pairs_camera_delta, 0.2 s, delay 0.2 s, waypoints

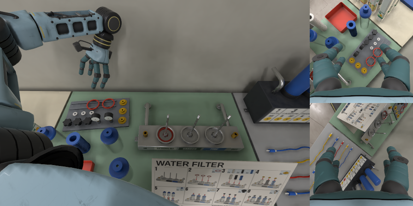R 530 115 222, -37 26 89, -59 -81 -1, 112, tips 19 -66 131, 19 66 131, -19 66 131, -19 -66 131. L -250 -98 569, -43 81 41, -68 -58 44, 83, tips 19 50 131, 19 -50 131, -19 -49 131, -19 50 131. Base. Head 25 54. Camera 1502, 0 -58 -81

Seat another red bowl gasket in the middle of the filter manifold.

R: position x=+0 y=+0 z=+0 rotation rx=-0.2 ry=+0.0 rz=-0.5 middle middle_x=+0 middle_y=+0 middle_z=+0 | L: position x=-99 y=-11 z=+65 rotation rx=+3.9 ry=+9.3 rz=+6.5 grip=-1 thumb thumb_x=+0 thumb_y=-1 thumb_z=+1 index index_x=+0 index_y=+0 index_z=-1 middle middle_x=+0 middle_y=+0 middle_z=+0 ring ring_x=+0 ring_y=+0 ring_z=+0 | base forward=+0 left=+0 turn_left=+0.0 | head pan=-0.5 tilt=-0.2
